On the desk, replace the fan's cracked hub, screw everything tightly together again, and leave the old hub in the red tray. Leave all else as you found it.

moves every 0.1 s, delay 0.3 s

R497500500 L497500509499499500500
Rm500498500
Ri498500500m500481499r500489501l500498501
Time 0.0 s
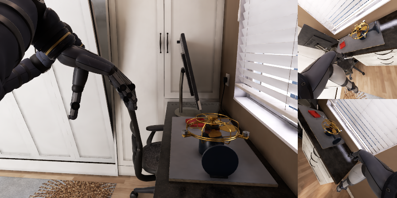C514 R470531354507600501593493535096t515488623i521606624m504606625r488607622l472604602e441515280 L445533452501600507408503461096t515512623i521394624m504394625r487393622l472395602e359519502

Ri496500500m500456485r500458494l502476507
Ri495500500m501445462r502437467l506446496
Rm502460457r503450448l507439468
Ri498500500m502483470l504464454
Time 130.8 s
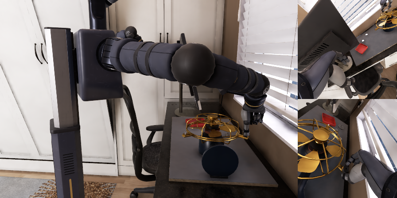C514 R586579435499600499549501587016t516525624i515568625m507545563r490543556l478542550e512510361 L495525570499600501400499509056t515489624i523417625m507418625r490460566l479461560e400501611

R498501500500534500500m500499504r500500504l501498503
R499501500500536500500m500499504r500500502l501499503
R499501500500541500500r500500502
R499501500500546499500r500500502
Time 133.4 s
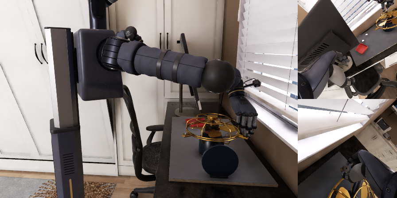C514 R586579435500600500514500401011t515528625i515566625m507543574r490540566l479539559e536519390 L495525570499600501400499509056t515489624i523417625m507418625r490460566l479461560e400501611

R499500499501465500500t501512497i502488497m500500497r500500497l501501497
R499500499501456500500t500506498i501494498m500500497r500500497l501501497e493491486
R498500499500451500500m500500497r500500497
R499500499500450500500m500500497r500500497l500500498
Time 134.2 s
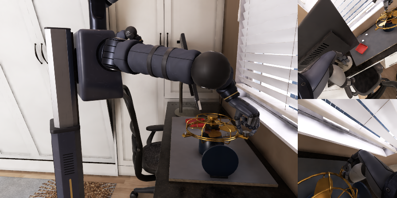C514 R586579435499600500586501449009t515529624i516565625m507544568r490540560l479540554e525514373 L495525570499600501400499509056t515489624i523417625m507418625r490460566l479461560e400501611

R498501499501457500500t501515495i502484495m500501498
R498501500501463500500t501517494i503482494r499501499l500501499
R498501500501466500500
R499500500501467500500t501515496i503484496r500501499
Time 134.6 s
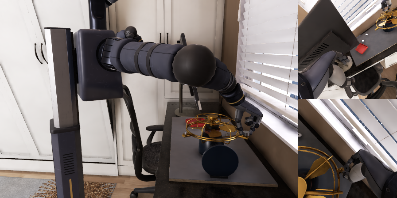C514 R586579435500600499596501529008t516531624i515565625m507544564r490541557l479541552e511510360 L495525570499600501400499509056t515489624i523417625m507418625r490460566l479461560e400501611

R499500500500468500500t501508498i502490498r500501499e524504517
R498500500500467500500t500507498i501492498
R498501500500465500500i500493498r500501499
R498501500500463500500
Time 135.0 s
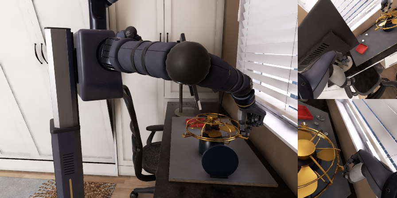C514 R586579435499600500570500572009t515531624i516564625m507545563r490542556l478542551e510509360 L495525570499600501400499509056t515489624i523417625m507418625r490460566l479461560e400501611

R498500500501463499500t500511497i501490497
R498500500501468500500t500513496i502488496
R498500500500477500500t500515496i502486496
R497500500500488500500t501517495i503484495
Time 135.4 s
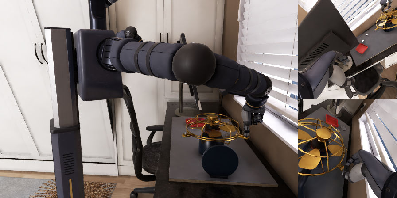C514 R586579435500600499531501595010t516530624i515564625m507545563r490543556l478542551e514510363 L495525570499600501400499509056t515489624i523417625m507418625r490460566l479461560e400501611

Rt501519494i503483494
Rt501517495i503484495
Rt500511497i501490497
Rt500508498i501494498
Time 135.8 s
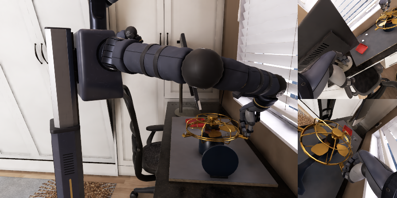C514 R586579435500600501497499600009t516530624i515564625m507545563r490543556l478542551e519513367 L495525570499600501400499509056t515489624i523417625m507418625r490460566l479461560e400501611

Rt500507499i500494499
Rt500503499i500497499
R498500500499501500500t501500500i501500500
R498501499499509500500t501499500i501502500
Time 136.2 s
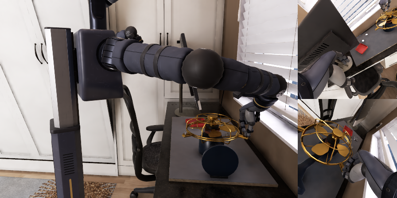C514 R586579435500600501496499600010t515530624i515564625m507545563r490543556l478542551e519513367 L495525570499600501400499509056t515489624i523417625m507418625r490460566l479461560e400501611

R498501499500519500500t500498500i500503500
R498501499500528499500t500497500i500504500
R498500499500534499500i500502500
R498500499500536500500t500497500i500501500m500499504r500499504l500499503
R498500499500535500500i499501500m500500506r500499503
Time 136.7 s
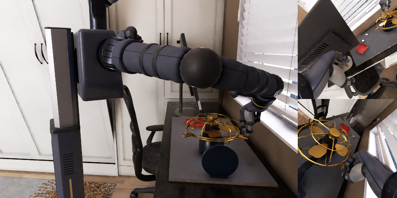C514 R586579435499600500510500599013t515528624i516566625m507545563r490543556l478542551e517512365 L495525570499600501400499509056t515489624i523417625m507418625r490460566l479461560e400501611

R498500499500534500500m499500506r500498506l501498506
R498501500500533500500t500499500i500501500m499500506r500499504l500499504
R499501500500533500500i500501500m500500502l500500503
R499501499500534500500m500500502r500500502l500500502
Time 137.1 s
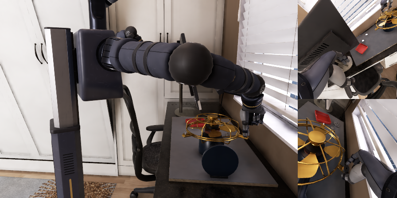C514 R586579435500600500558501581017t515524624i515569625m507544567r490542558l478541553e510510360 L495525570499600501400499509056t515489624i523417625m507418625r490460566l479461560e400501611

R499500499500535499500m500500502r500500502
R499500499499540499500
R499501500500545500500m500500502r500500502l500500501
R499501500500549500500m500500502
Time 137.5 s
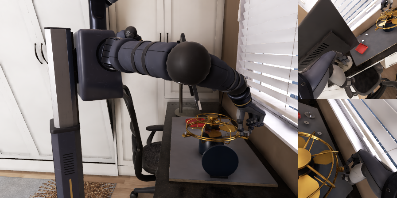C514 R586579435499600500590501544018t515524624i515570625m506544571r490541563l478540557e510510360 L495525570499600501400499509056t515489624i523417625m507418625r490460566l479461560e400501611

R499501500499551500500
R498501500499551500500e544517549
R498501500500550500500l501499501
R498500500500550501500
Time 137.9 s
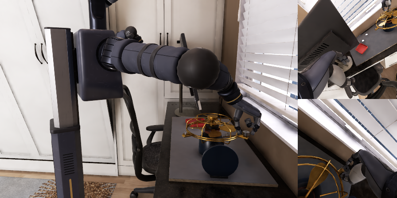C514 R586579435500600501595500470018t515524624i515570625m506543574r490541565l478540559e521515370 L495525570499600501400499509056t515489624i523417625m507418625r490460566l479461560e400501611

R497501500500550501500
R497502500500542501500e527510548
R497502500500530501500e522501540
R498500500500516501500
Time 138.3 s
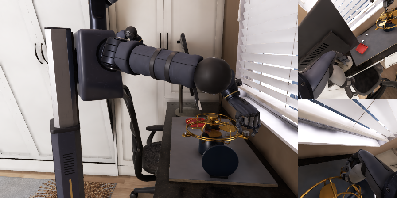C514 R587579435501600501557500418018t515524624i515570625m506543574r490541565l479539560e530519381 L495525570499600501400499509056t515489624i523417625m507418625r490460566l479461560e400501611

hold
R498500499500501500500
hold
R498501500t500503500i500498500
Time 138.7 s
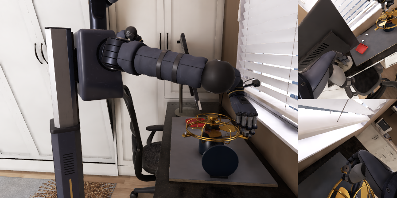C514 R586579435500600500514500401018t515524624i515570625m506543574r490541565l479539560e535520390 L495525571499600501400499509056t515489624i523417625m507418625r490460566l479461560e400501611

Rt500505500i500496500
R498500500500499500500t500505500e510497519
Rt500505500i500496500e511495520
R498500499500499500500i500496500
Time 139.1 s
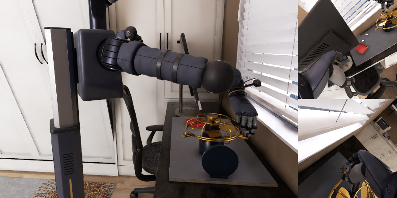C514 R586579435500600500513500401017t515524624i515570625m506543574r490541565l479539560e536520390 L495525570499600501400499509056t515489624i523417625m507418625r490460566l479461560e400501611

Rt500499500i500496500
R498501499500498500500t500506498i500495499m500500499l500500499
R498501500500490500500t501514496i502489497m500500497r500500498l500500498
R498501500500479500500t502522493i503483494r500500497l501500497
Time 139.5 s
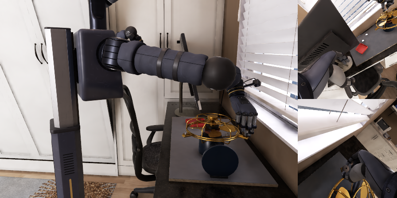C514 R586579435500600500514500401011t515529625i515566625m506543574r490541565l479539560e536518390 L495525570499600501400499509056t515489624i523417625m507418625r490460566l479461560e400501611

R498500499500466500500t502520494m500500497e499495497
R499500499501456500500t501520494i502482494m500500497r500500497l501501497
R499500499501451500500m500500497r500500497
R498500499500450500500m500500497l500500498
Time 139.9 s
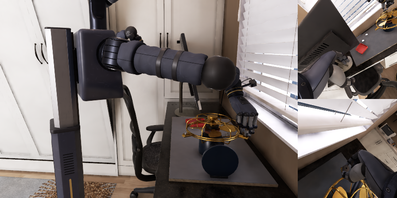C514 R586579435500600500530500405009t515530624i516565625m506544572r490541564l479539558e535517387 L495525570499600501400499509056t515489624i523417625m507418625r490460566l479461560e400501611

R498501499500450500500i503482494m500500497r499500497l500500498
R498501499500450500500
R498501499501450499500m500500497r500501497l500501498
R498501499501451500500
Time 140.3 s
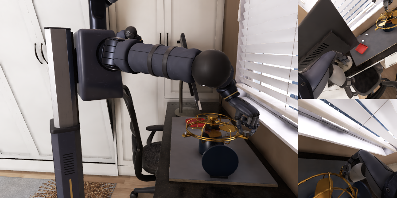C514 R586579435499600500585500447008t515531624i515564625m507544568r491541560l479539555e525513373 L495525570499600501400499509056t515489624i523417625m507418625r490460566l479461560e400501611

R498501499501457500500
R498501499501463500500t503519494m500501498r499501499l500501499
R498501499501466500500
R498501499500467500500
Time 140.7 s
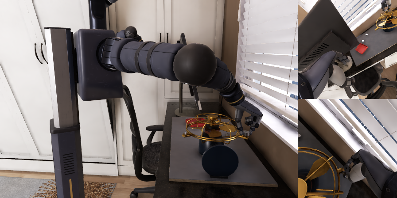C514 R586579435499600499598501520008t514531624i515564625m507544565r490541557l479540552e513510362 L495525570499600501400499509056t515489624i523417625m507418625r490460566l479461560e400501611

R499501499500467500500r500501499l500501499
R499501500500467500500
R498501500500466500500e532506524
R498501500500463500500
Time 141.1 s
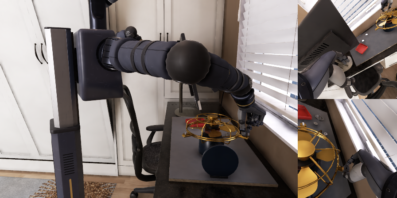C514 R586579435499600500575501567008t515531624i515564625m507545563r490542557l478541552e509509359 L495525570499600501400499509056t515489624i523417625m507418625r490460566l479461560e400501611

R498500500501463500500
R498501500501467500500
R497501500500475500500
R497500500500487500500
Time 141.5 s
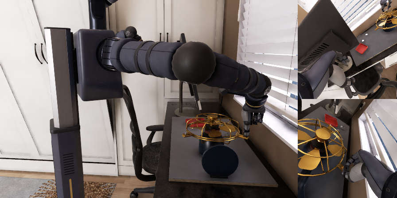C514 R586579435500600499525501597008t516531624i515564625m507545563r490543556l478542551e516510364 L495525570499600501400499509056t515489624i523417625m507418625r490460566l479461560e400501611

hold
hold
hold
hold
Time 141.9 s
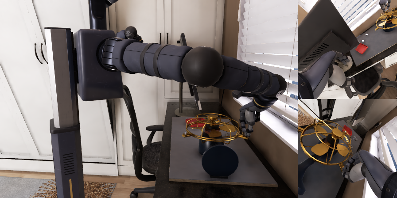C514 R586579435500600501497499600008t516531624i515564625m507545563r490543556l478542551e519512367 L495525570499600501400499509056t515489624i523417625m507418625r490460566l479461560e400501611

Rt501512497i502488497
R498500500499502500500t500503499i500497499
R498500500499511500500t500499500i500501500
R498501500500521500500t500498500i500503500
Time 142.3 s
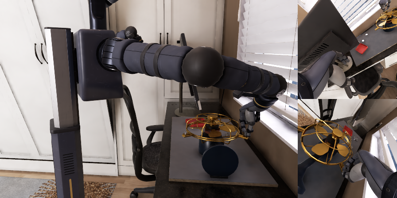C514 R586579435500600501497499600008t515531624i515564625m507545563r490543556l478542551e519512367 L495525570499600501400499509056t515489624i523417625m507418625r490460566l479461560e400501611

R498501499500529500500t501498500i500504500
R498500499500535499500t501495500i500505500m500500501r500500501l500500501
R498500499500536499500i500503500m500499505r500500503l501498503
R498500499500535500500t500497500m500498507r500499504l501498506
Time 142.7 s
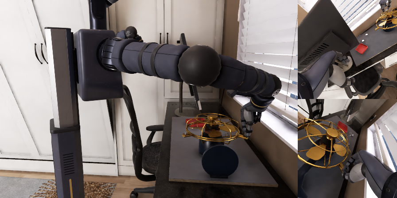C514 R586579435499600500518500598012t515528625i515566625m507545563r490543556l478542551e517511365 L495525570499600501400499509056t515489624i523417625m507418625r490460566l479461560e400501611

R498501499500533500500m500499507r500498507l500499503
R498501500500532500500m500500506r500499504l501498503
R498501500500533500500m500500502r500501503l501499503
R498500499500534500500m500500502r500500502l501499503
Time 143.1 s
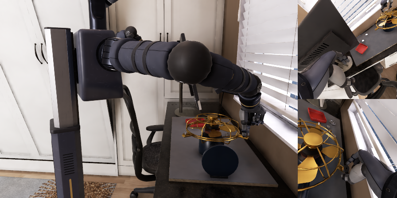C514 R586579435500600500570500572018t515524625i515570625m507543570r490541561l478540556e510509360 L495525570499600501400499509056t515489624i523417625m507418625r490460566l479461560e400501611

R499500499500536500500m499501502r500500502
R499501500500542500500l500500501
R499501500499546499500r500499501l500500501
R499501500499549500500r500499501
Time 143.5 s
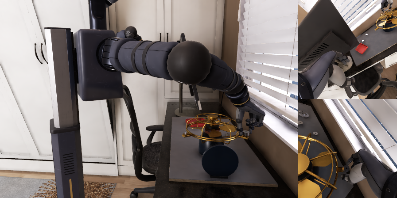C514 R586579435499600500596501529018t515523625i515570625m506543573r490541565l479539559e511510361 L495525570499600501400499509056t515489624i523417625m507418625r490460566l479461560e400501611

R499501500500551500500
R498501500500551500500e545514552
R497501500499550501500
R498500500499550501500
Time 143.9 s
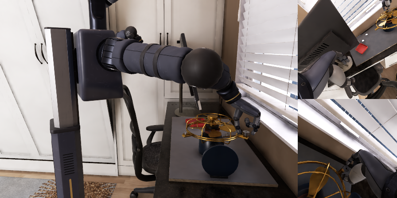C514 R587579435500600501591500458018t515523625i515570625m506544574r490540566l479539559e522514370 L495525570499600501400499509056t515489624i523417625m507418625r490460566l479461560e400501611

R497501500500548501500
R497502500500539501500e525511546
R497502500500528501500
R498500499500514500500e515502529
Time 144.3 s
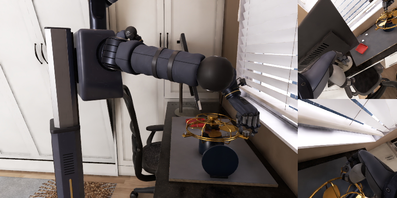C514 R587578435501600500546500411018t515523625i515571625m506544574r490540566l479539560e531517382 L495525570499600501400499509056t515489624i523417625m507418625r490460566l479461560e400501611

R497501499500504500500
hold
R498500500
Rt500506500i500496500
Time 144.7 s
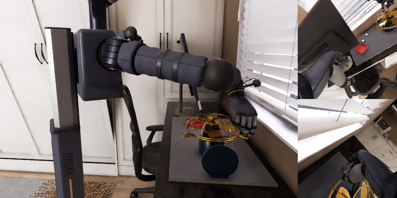C514 R586579435500600500513500401018t515523625i515571625m506544574r490540566l479539560e536519390 L495525570499600501400499509056t515489624i523417625m507418625r490460566l479461560e400501611

hold
Rt500505500i500496500
R498501500500499500500t500504500i500496500
Rt499500500i500496500
R498501499500499500500t500502499i500499500
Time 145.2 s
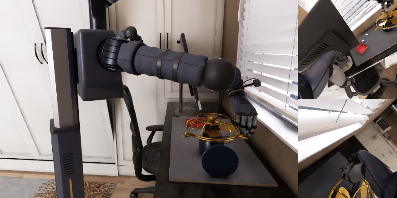C514 R586579435500600500513500401013t515528625i515568625m506544574r490540566l479539560e536518390 L495525570499600501400499509056t515489624i523417625m507418625r490460566l479461560e400501611

R498501499500496500500t501510497i501492498m500500498r500500499l500501499
R498500500500488500500t501517495i502485495m500500497r500500497l501500497
R499500500500477500500t502520494i503481494l501500497
R499500499500464500500t501519494m500500497r500500497l501500497
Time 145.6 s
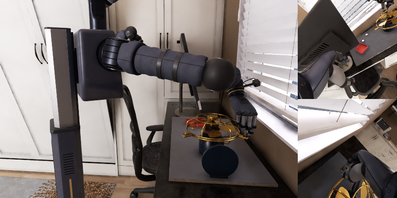C514 R586579435500600500515500401011t515529625i515566626m506544574r490540566l479539559e536518389 L495525570499600501400499509056t515489624i523417625m507418625r490460566l479461560e400501611

R498500499500455500500t501519494m500500497r500500497l501500497
R498500499501451500500i502482494m500500497r500500497e489492483
R499500499501450500500m500500497r500500497l500500498
R499500499500450500500
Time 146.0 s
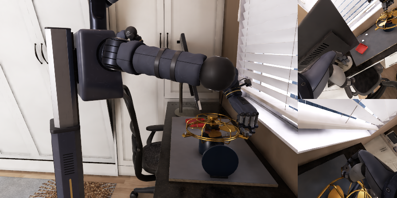C514 R586579435500600500555500416008t516531624i516564625m506544570r490540562l479539556e530516380 L495525570499600501400499509056t515489624i523417625m507418625r490460566l479461560e400501611

R498501499500450500500m500500497r500501497l500501498
R498501499501450500500
R498500499501452500500m500500497
R498501499501458500500
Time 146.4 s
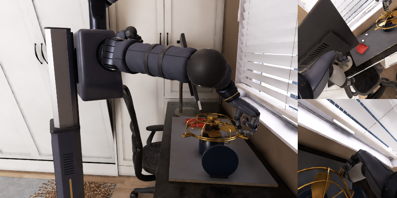C514 R586579435499600499597501477008t516531624i515564625m506544567r490540559l479539553e518511366 L495525570499600501400499509056t515489624i523417625m507418625r490460566l479461560e400501611

R499501500501463500500t500518494i503483494m500501498r499501499l500501499
R498501500501466500500
R498501500501467500500
R499501500500468500500r500502499l500501499
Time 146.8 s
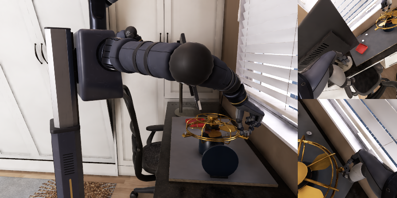C514 R586579435499600499593501537008t516531624i515564625m506544564r491541557l479540552e511509360 L495525570499600501400499509056t515489624i523417625m507418625r490460566l479461560e400501611

R499500500500467499500e529504521
R498500500501465499500
R498500500500462500500e535514529
R498500501500464500500
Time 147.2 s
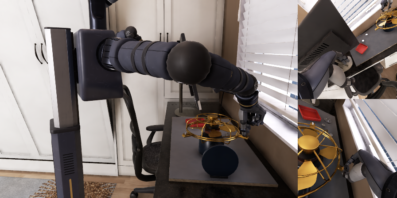C514 R586579435499600499559501580008t516531624i515564625m506545563r490542556l478542551e511509361 L495525570499600501400499509056t515489624i523417625m507418625r490460566l479461560e400501611

R498500501501469500500
R498500501501477500500
R497500501500489500500t499519493i503482494
hold
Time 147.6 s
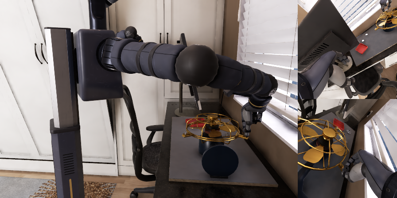C514 R586579435500600500517500599008t517531624i516564625m506545563r490543556l478542550e516511364 L495525570499600501400499509056t515489624i523417625m507418625r490460566l479461560e400501611

hold
Rt499511497i501490497
R497500500499502500500t500501500i500499500
R498500500500511500500t500499500i500501500
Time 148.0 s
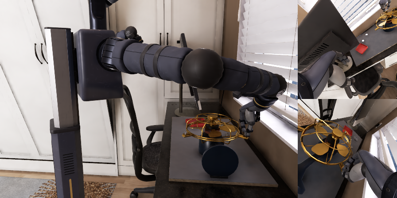C514 R586579435500600501496499600008t517531624i516564625m506545563r490543556l478542550e519513367 L495525570499600501400499509056t515489624i523417625m507418625r490460566l479461560e400501611

R498500500500521500500t500498500i500503500
R498501499500529500500t501498500i500504500
R498501499500535500500t501498500i500504500
R498501499499536500500i500501500
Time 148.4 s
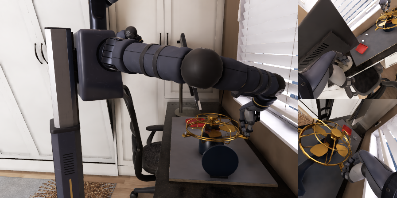C514 R587578435500600500508500600012t516528625i516565625m506545563r490543556l478542550e516512365 L495525570499600501400499509056t515489624i523417625m507418625r490460566l479461560e400501611

R498500499500535500500t499497500i500501500m500499505r500499502l500499501
R498500500500533500500i499501500m500498507r500498506l501498505
R498500500500532500500m500498508r500499504l500498504
R498501499500533500500t499499499m500500506r500497504l501499506
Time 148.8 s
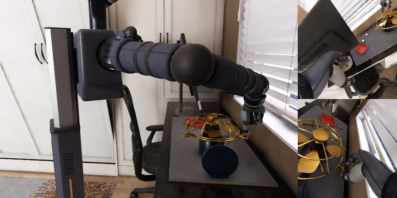C514 R586579435500600499550501587016t517526625i516569625m506545563r490543556l478542550e511510361 L495525570499600501400499509056t515489624i523417625m507418625r490460566l479461560e400501611

R498501499500534500500r500498504
R499500500500536499500t499500500m500500502l501500504
R499501500499542499500m500500502l500500502
R499501500500546500500r500500502
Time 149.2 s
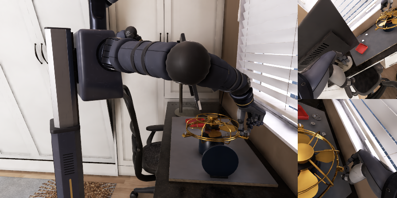C514 R586579435499600500585501553018t516524625i515570625m506543571r490541561l478540555e509509359 L495525570499600501400499509056t515489624i523417625m507418625r490460566l479461560e400501611

R499501500500549500500
R499501499499551500500r500501501
R499501499499551500500r500501501e544515550
R498501500500550501500
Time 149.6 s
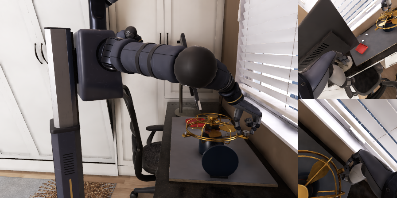C514 R586578435500600500600500495018t515523624i515570625m506543574r490539565l479539559e516512364 L495525570499600501400499509056t515489624i523417625m507418625r490460566l479461560e400501611

R498500500500550501500
R497501500500549501500e532513553
R497502500499539501500
R497501500499527501500e520502538
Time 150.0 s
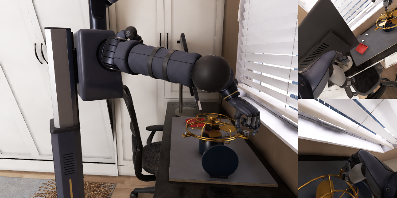C514 R587578435501600501569500427018t515523624i515570625m506543574r490540566l479539559e528517378 L495525570499600501400499509056t515489624i523417625m507418625r490460566l479461560e400501611

R497501500500514501500
hold
hold
R498501499500500500500
